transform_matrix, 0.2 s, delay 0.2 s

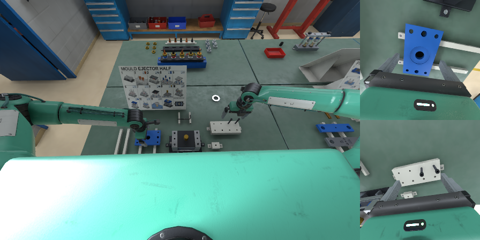R 478 -331 127, 0 1 -100, -5 -100 -1, 110. L 396 194 66, 0 0 -100, -100 1 0, 110. Base. Head -2 61. Camera 121 -3 750, 48 -1 -88, -3 -100 0
right matrix: 0.999 -0.049 0.001 0.478 -0.049 -0.999 0.013 -0.331 0.000 -0.013 -1.000 0.127; gripper: 0.110
left matrix: -0.007 -1.000 -0.002 0.396 -1.000 0.007 -0.003 0.194 0.003 0.002 -1.000 0.066; gripper: 0.110
base: 0.000 0.000 0.000
head: -0.028 1.064

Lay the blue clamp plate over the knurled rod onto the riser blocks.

right matrix: 1.000 -0.011 -0.002 0.482 -0.011 -1.000 0.008 -0.339 -0.003 -0.008 -1.000 0.126
left matrix: -0.007 -1.000 -0.001 0.396 -1.000 0.007 -0.004 0.194 0.004 0.001 -1.000 0.067
